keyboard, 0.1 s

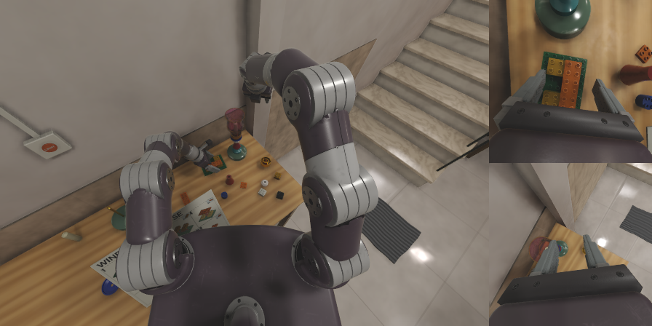R 60 489 605, 15 84 52, 97 -1 -26, 48. L -165 870 546, 47 86 21, 42 0 -91, 91. Base. Camera 911, 0 85 53, 100 0 0

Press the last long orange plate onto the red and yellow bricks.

L> z3
